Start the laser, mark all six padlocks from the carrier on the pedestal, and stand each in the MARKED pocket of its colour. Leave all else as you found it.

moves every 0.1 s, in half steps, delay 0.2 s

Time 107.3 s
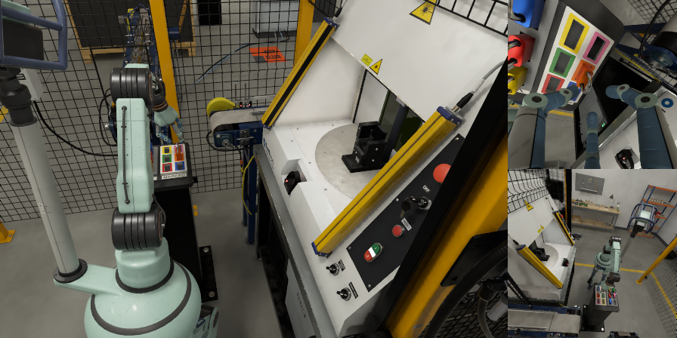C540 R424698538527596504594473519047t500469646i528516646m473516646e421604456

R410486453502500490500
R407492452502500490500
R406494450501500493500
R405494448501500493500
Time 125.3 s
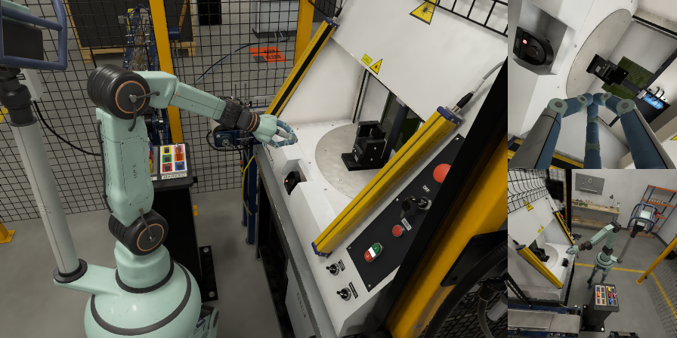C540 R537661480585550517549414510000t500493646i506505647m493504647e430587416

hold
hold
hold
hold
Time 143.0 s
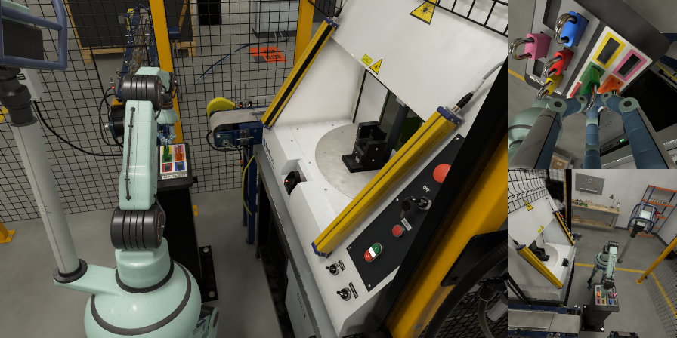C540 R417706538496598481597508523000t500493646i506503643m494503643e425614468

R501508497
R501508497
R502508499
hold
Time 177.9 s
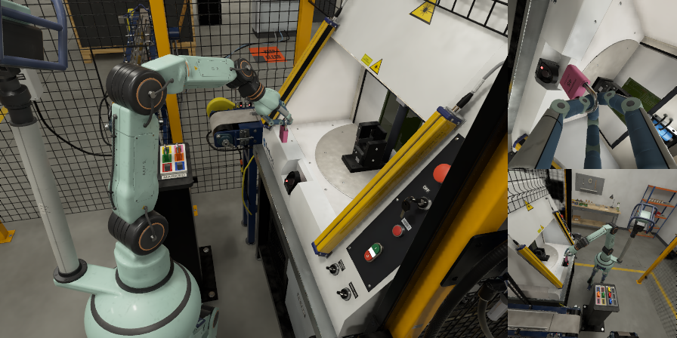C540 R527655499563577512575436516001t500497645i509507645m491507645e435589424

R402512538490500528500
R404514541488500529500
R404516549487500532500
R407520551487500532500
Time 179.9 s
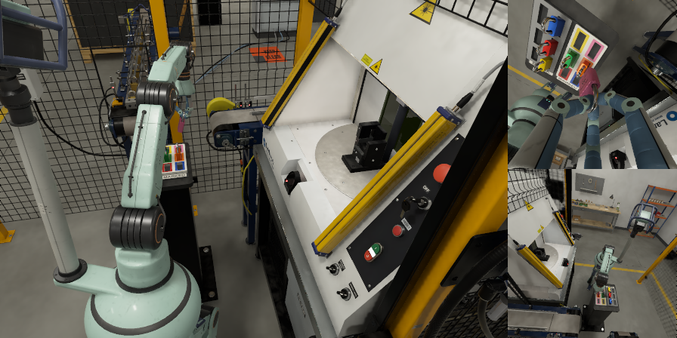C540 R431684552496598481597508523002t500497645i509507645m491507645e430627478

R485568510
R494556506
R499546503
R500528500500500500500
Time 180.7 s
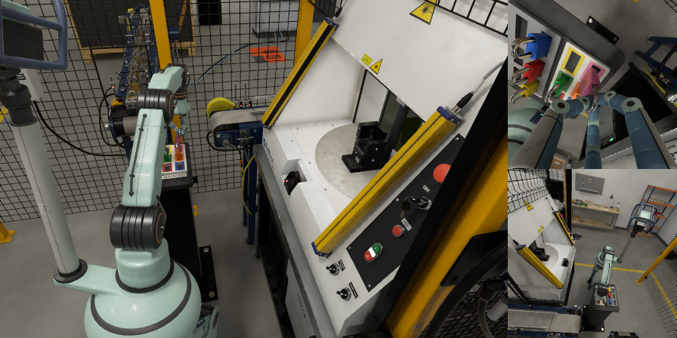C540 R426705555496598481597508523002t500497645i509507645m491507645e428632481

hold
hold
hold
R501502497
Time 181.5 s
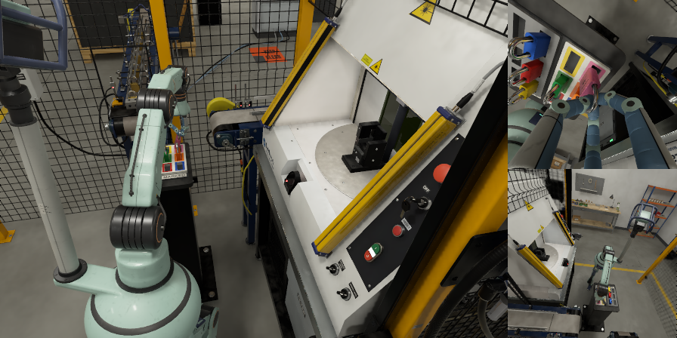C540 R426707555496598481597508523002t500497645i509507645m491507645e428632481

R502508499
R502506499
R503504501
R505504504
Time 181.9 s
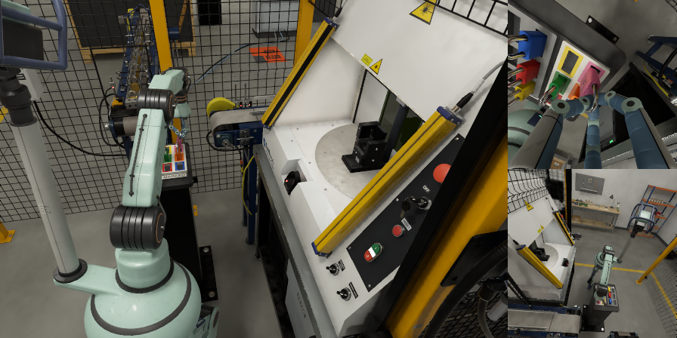C540 R427709555496598481597508523002t500497645i509507645m491507645e429632481

R507502505502500499500
R500502500509500491500
R490504494515500481500
R482506491520500474500
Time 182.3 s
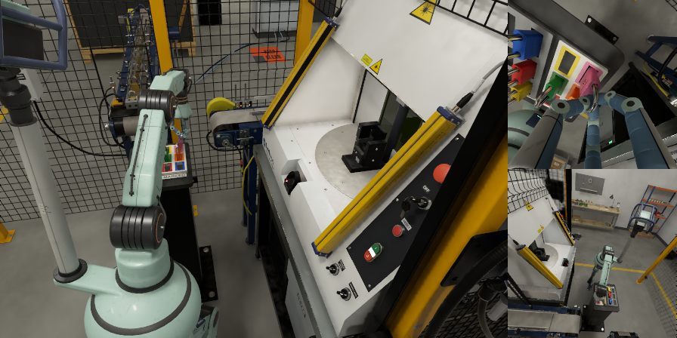C540 R428710556497598482597507523002t500497645i509507645m491507645e428631481

R480508492521502471500
R482508491523502470500
R482506491520500474500
R487502493512500485500
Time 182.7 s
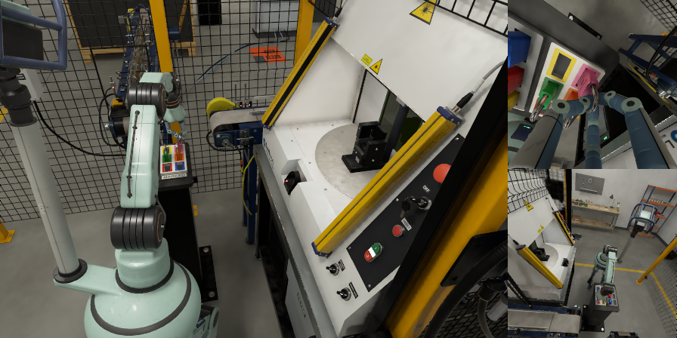C540 R425712554517599497596484521002t500497645i509507645m491507645e422621474

hold
hold
hold
hold
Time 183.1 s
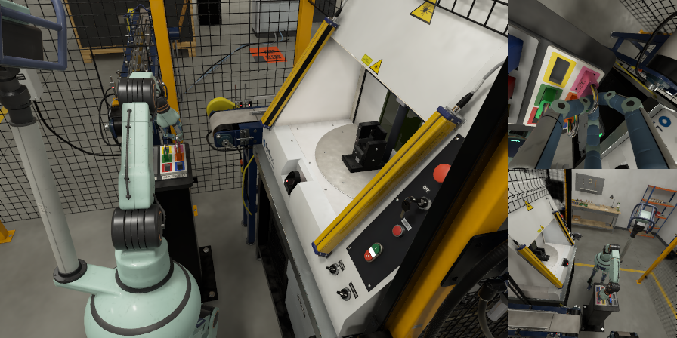C540 R423712554526596504594474519001t500498645i510507645m491507645e420619472

Rt500491502i505501502m495501502
R500498500t500477502i515507502m485507502
R500496500t500472501i517509501m483509501
R500494500t500479500
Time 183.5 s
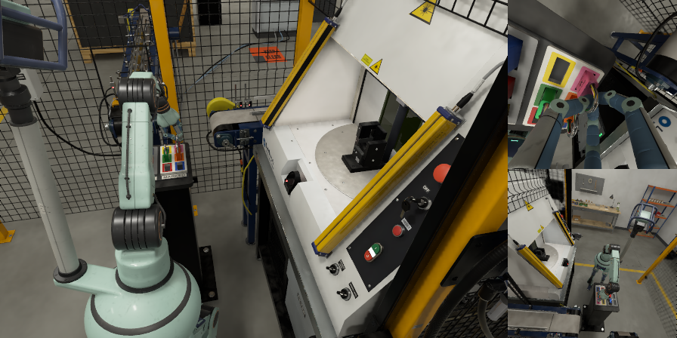C540 R423712554526596504594474520014t500489646i514509646m486509646e420619472

R498494501t500490500m493504500
R497492499
R497490499
R497486499
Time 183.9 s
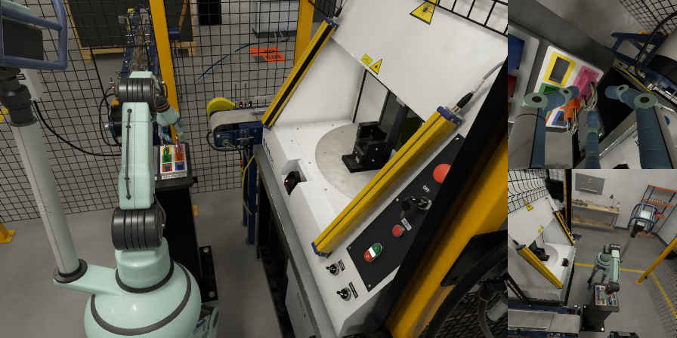C540 R423711554526596504594474520047t500468647i527516646m473516646e420618471

R497480499
R497474499
R495464498
R487454498499500498500
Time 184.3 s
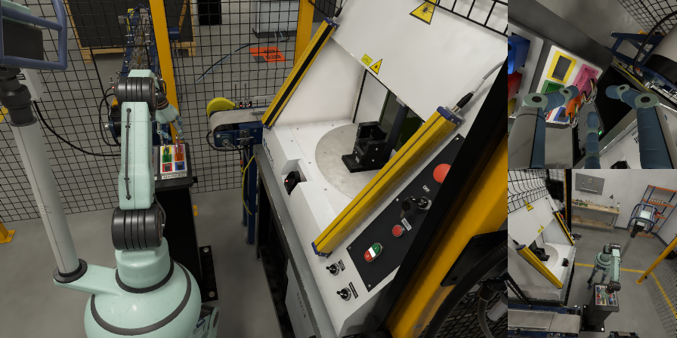C540 R422706553526596504594474520047t500468647i527516646m473516646e419617470

R468450494500500496500
R445452490501500493500
R423466486503500489500
R407482483503500489500
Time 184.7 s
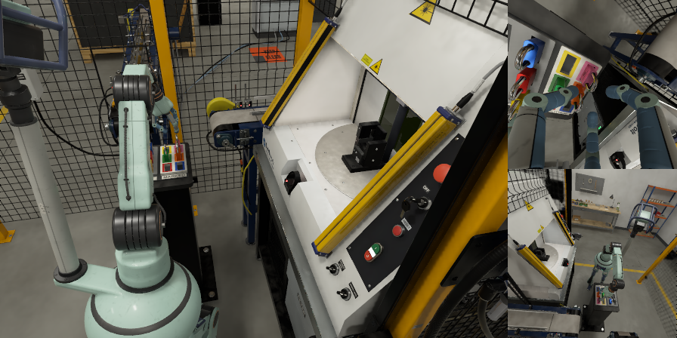C540 R416696552529596505594471520047t500468647i527516646m473516646e416614467

R400488483502500487500
R405492482502500487500
R420502486503500489500
R443514490503500492500
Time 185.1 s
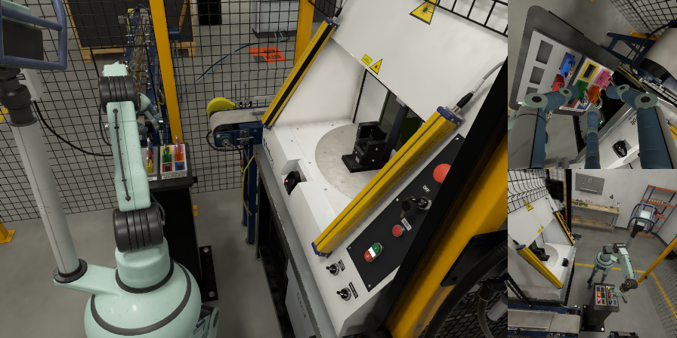C540 R395692548538592507590462519047t500468647i527516646m473516646e405616466

R473520496
R497524499499500498500
R507516501
R504506500
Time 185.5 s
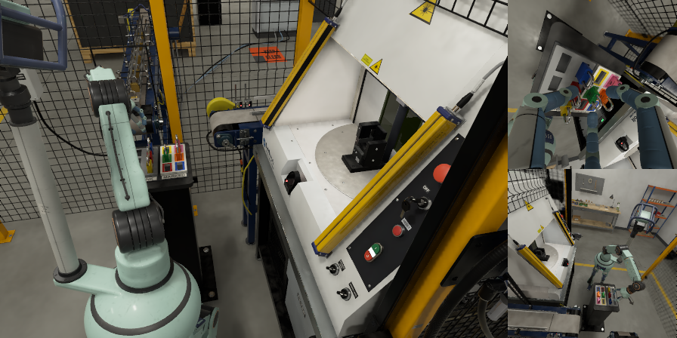C540 R388696547542591508589458518047t500468647i527516646m473516646e400619467

R500502500
hold
hold
hold
R507514501t500512500i490494500m510494500
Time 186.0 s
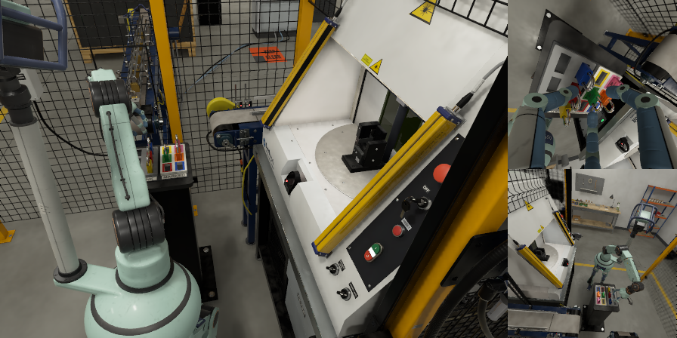C540 R388697547542591508589458518047t500468647i527516646m473516646e400619467

R514528504
R516536505t500513500i490494500m510494500
R518540504t500512500i490494500m511494500
R517538502t500504498i496497498m504497498
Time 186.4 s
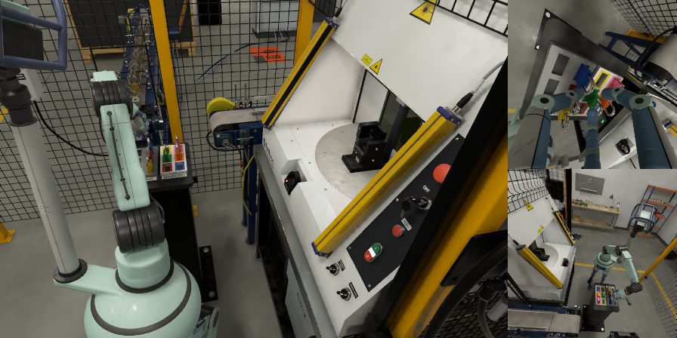C540 R390702548541591508589458518026t500480647i518511647m482511647e401620469

R515532503t500514493i482489490m518489490
R513526502t500503500i496498500m504498500
R507516501t500497502i503502502m497501502
R503510501t500510494i493493495m508493494
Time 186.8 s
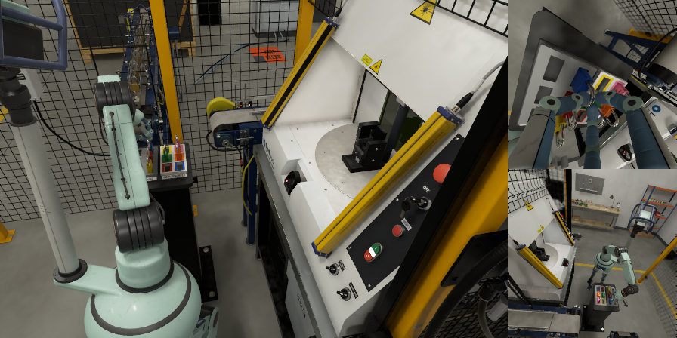C540 R394709548542591508589458518005t500488645i507506643m493506643e402621470

Rt500524485i473484478m527483477
Rt500527482i469482472m531482472
Rt500518489i476487481m524487481
Rt500516490i478489483m522489483
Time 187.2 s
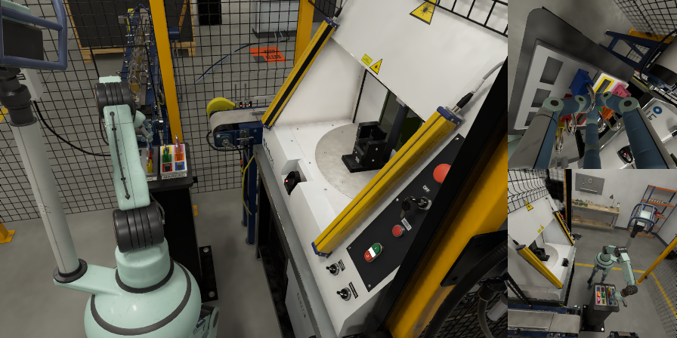C540 R394711549542591508589458518000t500494642i505502642m495501641e402622471

Rt500496502i501502502m498503502
R500498500t500505497i491496495m509497495
R500496500t500493503i504503504m496504504
R500494500t500503499i496498498m504498498
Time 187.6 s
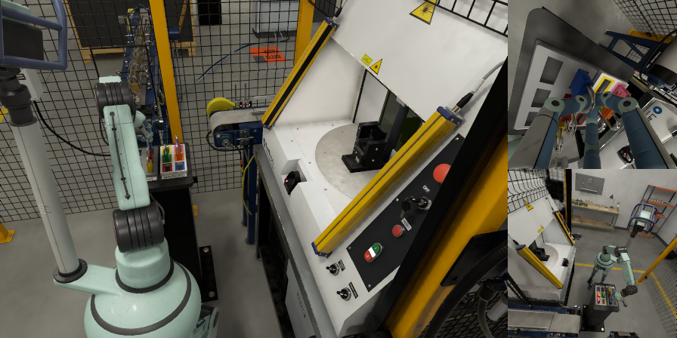C540 R394711549542591508589458518000t500491644i506503643m494503643e402622471

R500490500t500510495i487493492m513493492
R500482500t500516491i482490486m518490486
R500474500t500512493i485492489m515492489
R500460500t500510495i487494492m513494492
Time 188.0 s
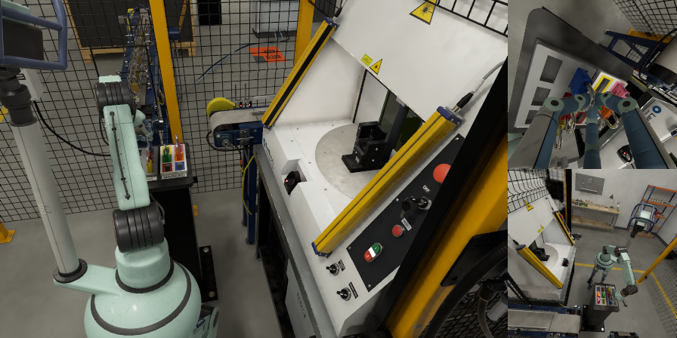C540 R394708549542591508589458518000t500492644i506502643m495502643e402621470

R500448500t500508496i488495493m511495493
R502436499t500498501i500502501m499502501
R507426496t500503498i494498497m505498497
R517422493t500497501i503503502m497503502
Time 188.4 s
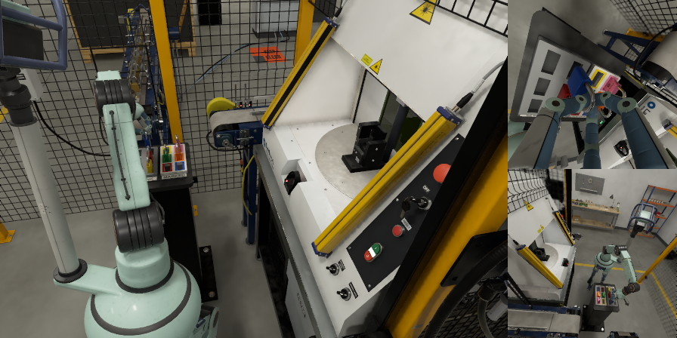C540 R394697549541591508589458518000t500492645i506502644m494502644e403618467

R529422487t500503499i497499499m503499499
R548432479501500497500t500507497i492496495m508496496
R563444474t500510495i488494493m512494493
R580456467t500508496i490495494m510495494
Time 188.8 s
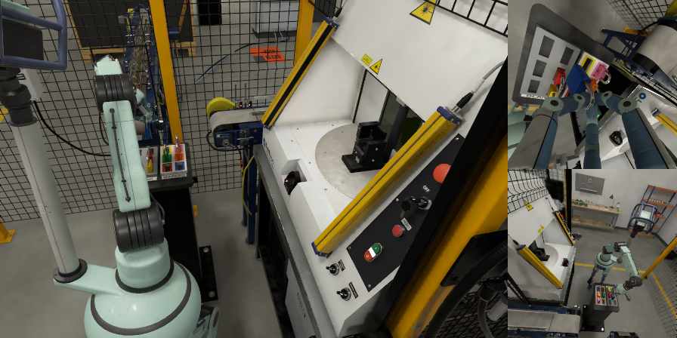C540 R401681546542590509589457518000t500491645i506503645m494503644e408610461

R589466462499500498500t500506497i492496495m508496495
R594470459500500496500t500505498i493497497m506497497
R592474460t500504498i494497497m505498497
R592476460t500504498i495498497
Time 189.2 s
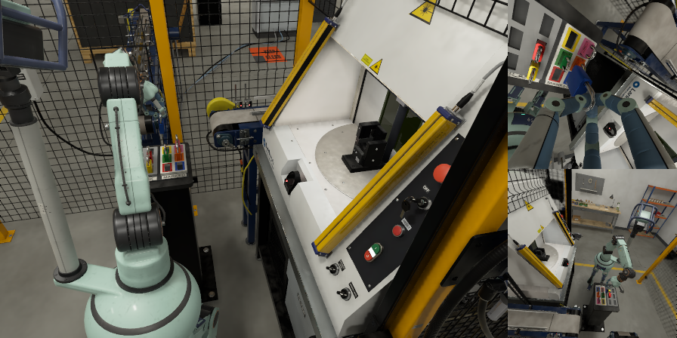C540 R420673538543590509588456518000t500492645i506503644m494503644e418600450

R597474458501502497500t500503499i496498498m504499499
R596474459500500496500t500502499i497499499m502499499
R594476459500500496500t500501499i498499499
R594476459t500501500i498500500m501500500
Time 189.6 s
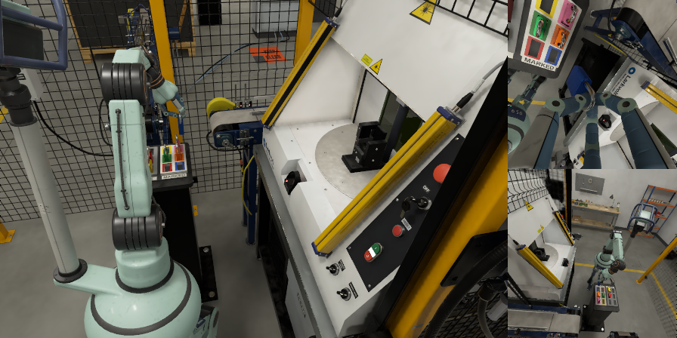C540 R441668529545589510587454518000t500491646i507503645m494503645e425594439

R596476459501500497500i499500500
R596476459500500496500t500501500m500501500
R596474459i500501500
R596474459500500496500m500501500
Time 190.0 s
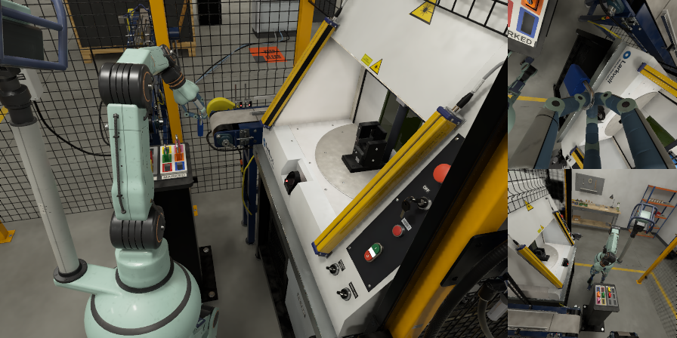C540 R463663519547588510586452518001t500490646i507504646m493504645e430590429

R597476458t500501500
R595478461500502496500
R596480463502502495500
R596482463501500493500t500501499m499500500
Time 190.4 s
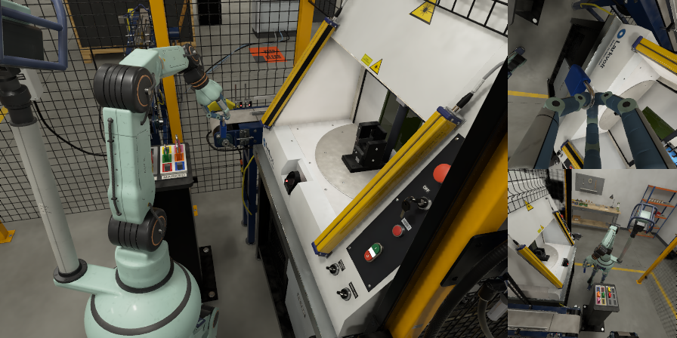C540 R484658510548587510585451517003t500489647i507504646m492505646e431588422

R598482462501500493500i501500500
R599484464503500492500
R601488465502500490500
R602490466502500490500
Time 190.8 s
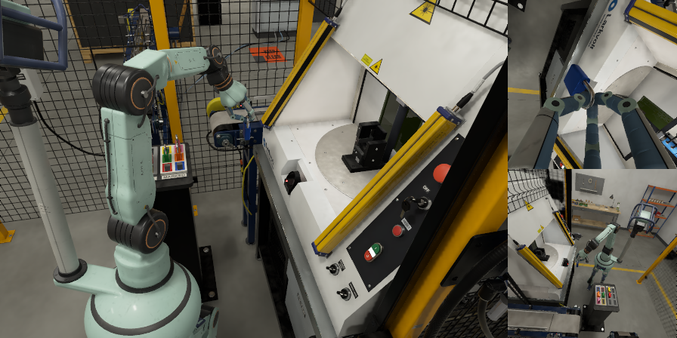C540 R506654502552585511583447517004t500489647i508505646m492505646e432588420

R600492470502500490500
R601496469502500487500
R600500472501500486500
R601500474503500485500i499500500
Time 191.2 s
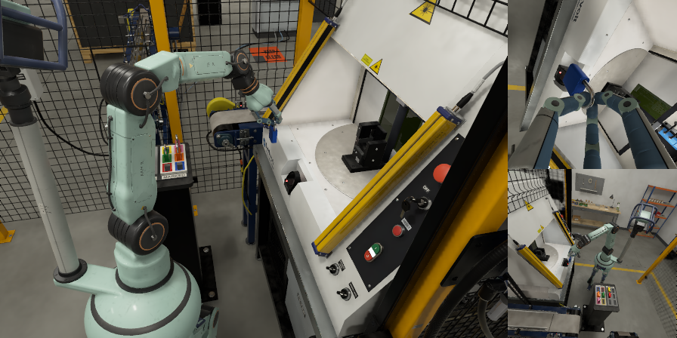C540 R529653495558581512579441516004t500489647i508505646m492505646e436589423

R603502477503500485500
R602504480503502485500m501500500
R603504484503502485500
R599504491502500483500
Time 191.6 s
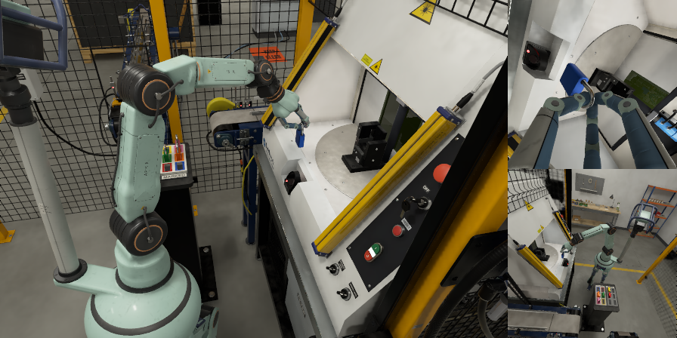C540 R551653489566574514573433515004t500489647i508505646m492505646e444591427

R596504497502500483500
R595506504505500484500
R592506508505500484500
R583506512503498485500
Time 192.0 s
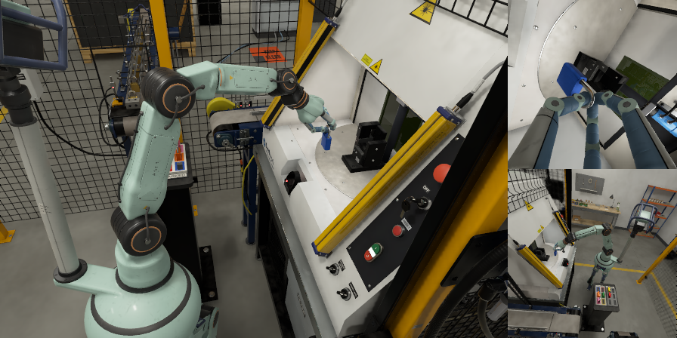C540 R573653488573566515565425513004t500488647i508505646m492505646e456596432

R575506514501498486500
R562504515502500487500
R549504512503500489500
R530502509
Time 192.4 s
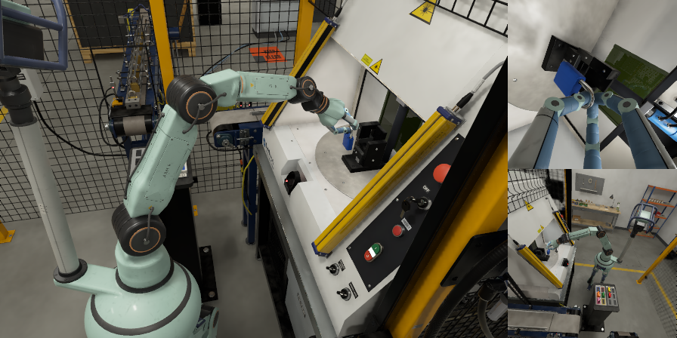C540 R590654490579559516557419512004t500488647i508505646m492505646e467603437

R514500506501500497500
hold
R501500502
hold
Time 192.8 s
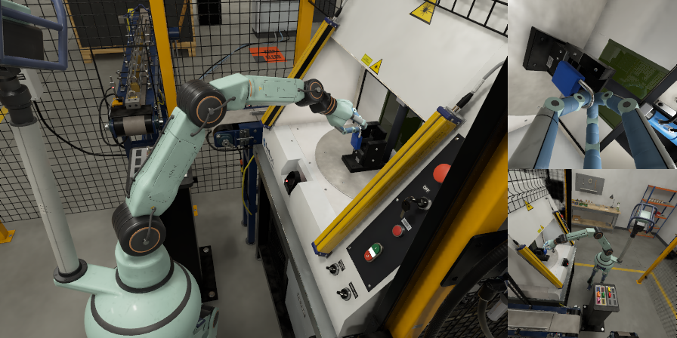C540 R595654492581556517555417512004t500488647i508505646m492505646e470606438

hold
hold
R505500502
R513500502
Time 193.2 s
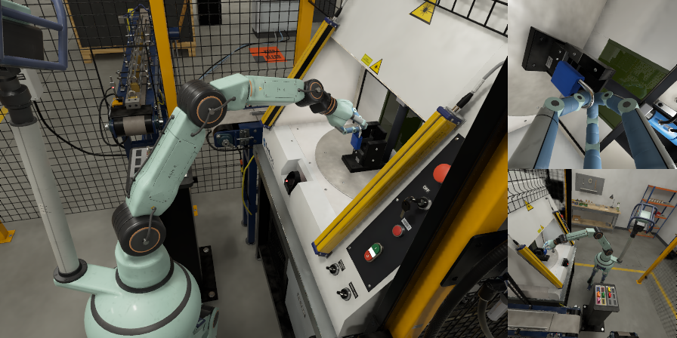C540 R595655492581556517555417512004t500488647i508505646m492505646e470606438

R523500506
R531500508
R539500509
R543500509
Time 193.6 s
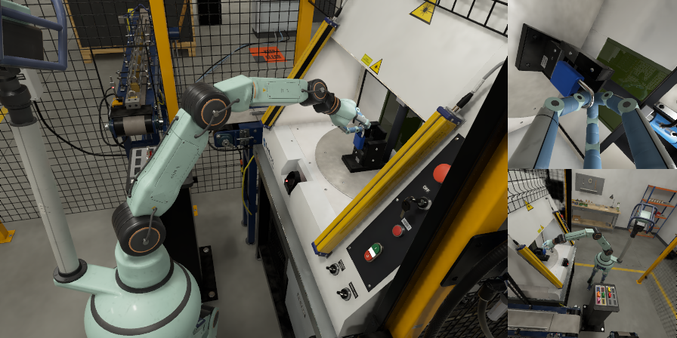C540 R600655493581556517555417512004t500488647i508505646m492505646e475609439

R543500509
R540502508
R532502506501500497500
R522502504
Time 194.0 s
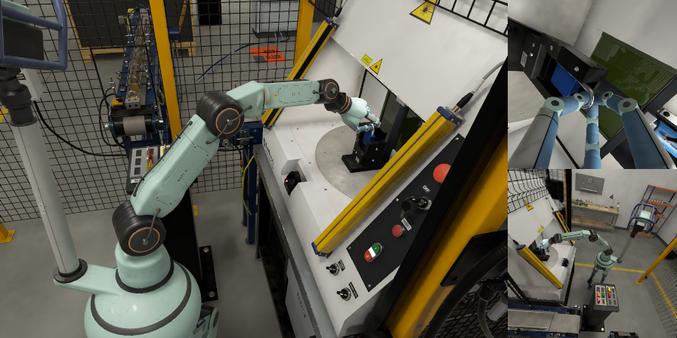C540 R609655495581557517555418512004t500488647i508505646m492505646e483617442

R514504504
R508506503
R504508500
R500508500
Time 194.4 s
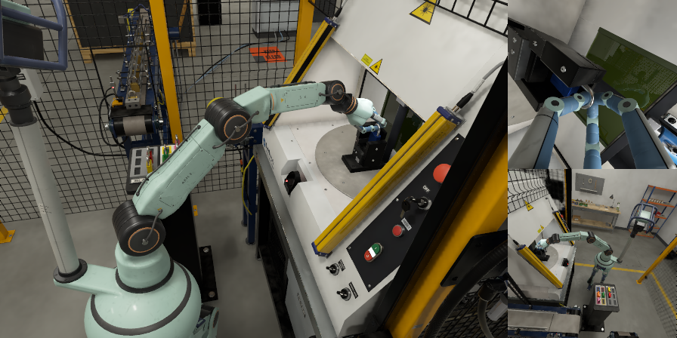C540 R613656496581556517555417511004t500488647i508505646m492505646e486621443

R495506498
R488502499
R487502498
R487506498
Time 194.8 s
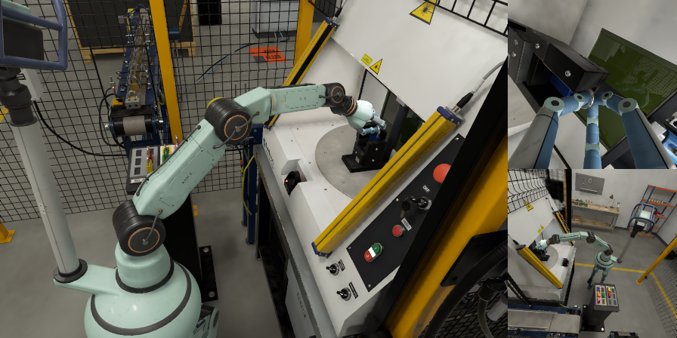C540 R612657495581556517554417511004t500488647i508505646m492505646e485620442

R492510497
R496512500
hold
R500502500
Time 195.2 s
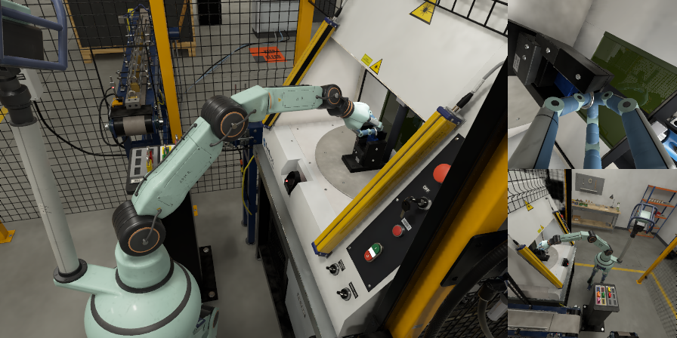C540 R610660495581556517554417511004t500488647i508505646m492505646e484619442

R499500498
hold
Rt500501499i501500500m499500500
Rt500499499i503501500m497501500
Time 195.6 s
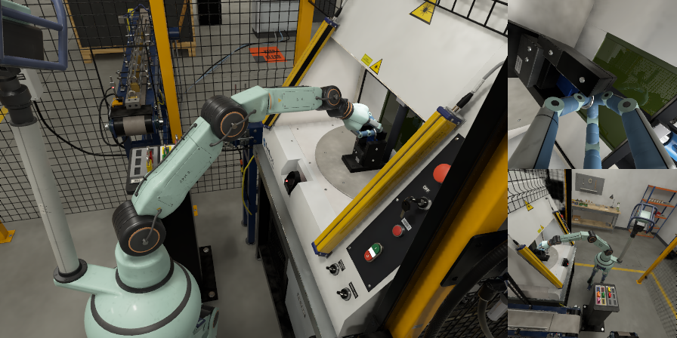C540 R610660495581556517554417511004t500488647i508505646m492505646e484618442

Rt500495500i506503501m494503501
Rt500493500i508505501m492505501
Rt500494500i507504500m493504501
hold
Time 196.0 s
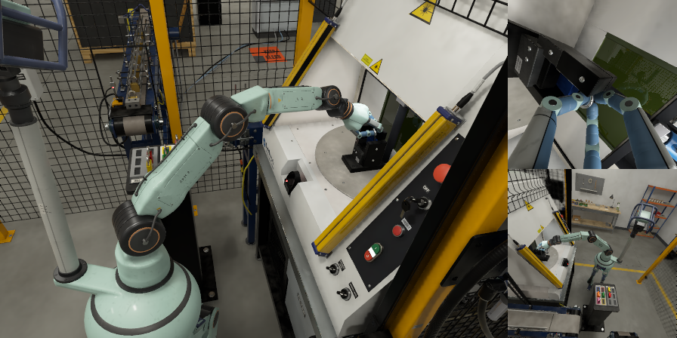C540 R610660495581556517554417511014t500484647i513507647m487507646e484618442

hold
hold
hold
R497496499
R493490499
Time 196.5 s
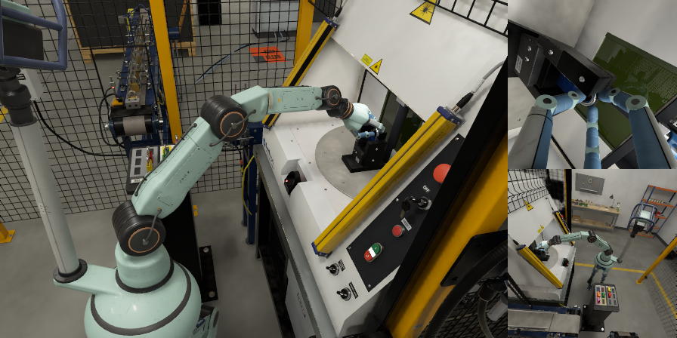C540 R610660495581556517554417511023t500480646i517510646m483510647e484618442

R485486497
R475480495
R460476494
R451478489
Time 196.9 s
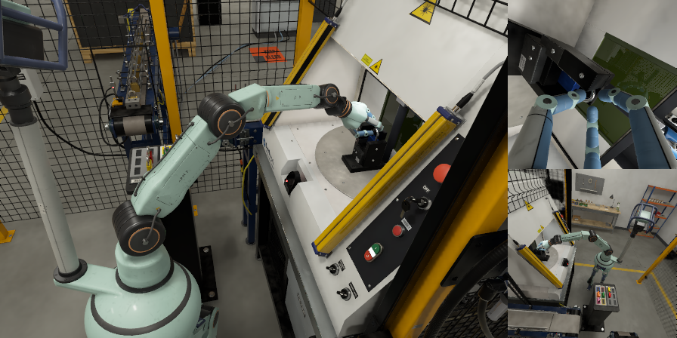C540 R607657494581556517554417511023t500480646i517510646m483510647e480615441

R451482489
R457486491
R472494494
R486498499
